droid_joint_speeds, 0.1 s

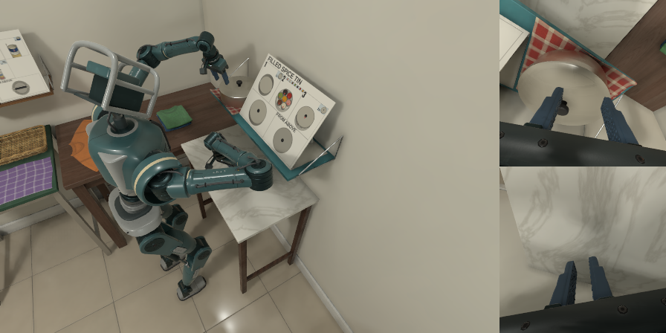R joints 99 39 -108 133 65 -89 78, 383 -155 176, 38 -18 -91, -25 93 -28, 19. L joints 116 31 -88 84 93 -99 65, 537 159 429, 34 6 -94, -22 97 -2, 55. Torso joints 427. Base. Camera -70 -823 1084, 42 53 -74, 79 -62 1

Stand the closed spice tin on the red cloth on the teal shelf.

[0.04, 0.01, 0.03, 0.02, 0.06, -0.02, -0.02, 0.83, 0.22, 0.41, 0.13, 0.88, 0.33, -0.20, 0.52, 0.50, -0.019, 0.000, 0.000, 0.00]
